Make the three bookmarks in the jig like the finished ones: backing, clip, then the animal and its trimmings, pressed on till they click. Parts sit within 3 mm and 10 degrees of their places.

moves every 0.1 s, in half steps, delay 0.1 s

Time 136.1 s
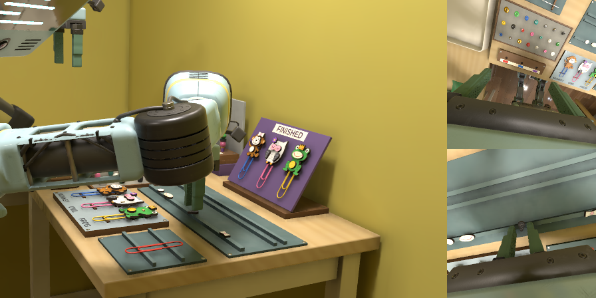C512 R490588508500600500548500412021e486540431 L410526581500600500557500418110e350508614

R500510500
R500504500
hold
hold
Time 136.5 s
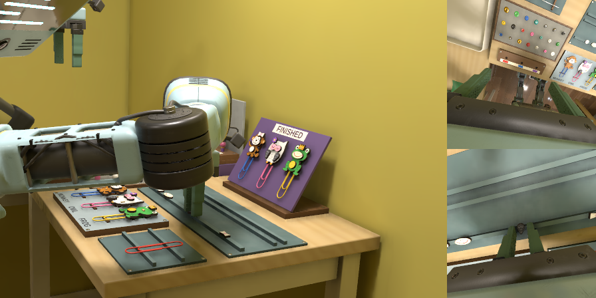C512 R490590508500600500548500412021e486541431 L410526581500600500557500418110e350508614

R500500500500500500488
hold
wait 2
R500494500
R500484500e496486503
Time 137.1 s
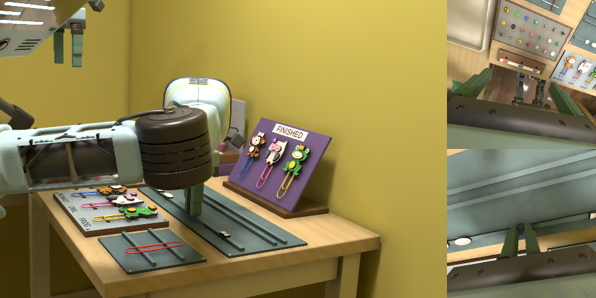C512 R490590508500600500548500412013e486540431 L410526581499600500557500418110e350508614

R492478501
R476480502
R452482506
R424486508
